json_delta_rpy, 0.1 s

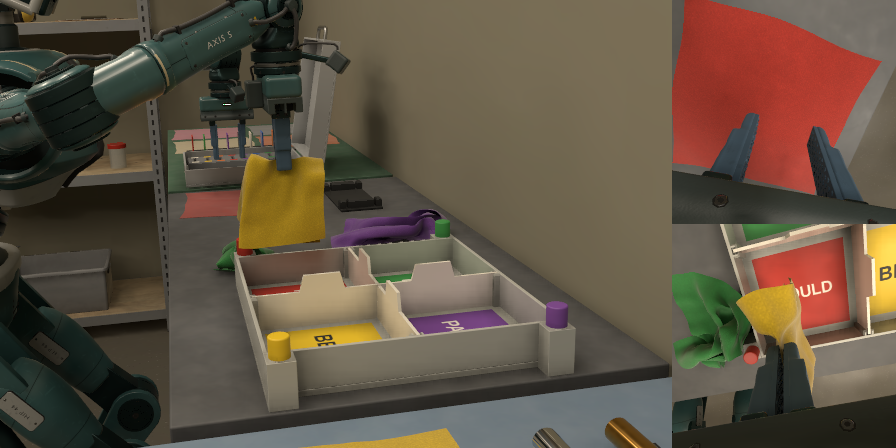R 443 -383 205, 1 1 -100, 1 -100 -1, 3. L 403 243 119, -1 0 -100, -100 0 1, 44. Base. Camera 308 -1485 401, 18 95 -25, 98 -19 -4

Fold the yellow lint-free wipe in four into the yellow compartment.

{"right": {"position": {"x": 1.9, "y": -15.5, "z": 0.0}, "grip": 0.00}}
